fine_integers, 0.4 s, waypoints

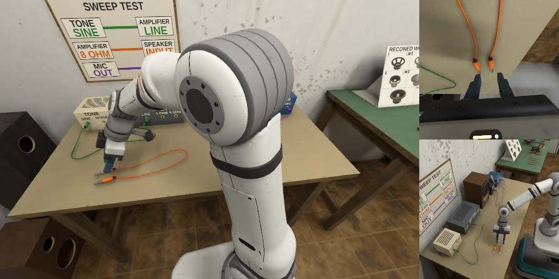R 421 371 892, -8 51 -86, -99 -15 1, 34. Base. Camera 4 131 1331, 71 -17 -68, -23 -97 0
42130,37128,89206,-20696,17918,5808,3354,0,0,0

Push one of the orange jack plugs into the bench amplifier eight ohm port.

40922,37626,88369,-21129,17513,5821,3354,-9,0,-1
